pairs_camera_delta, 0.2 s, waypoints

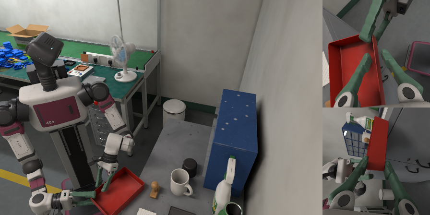R -296 390 909, 98 -1 18, -10 80 59, 36. L -264 350 941, -27 96 6, -79 -25 56, 26. Camera 1743, 0 -80 -61

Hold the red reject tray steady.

R: position x=+0 y=+0 z=+0 rotation rx=+0.0 ry=+0.2 rz=-0.2 grip=-35 | L: position x=+0 y=+0 z=+0 grip=+1
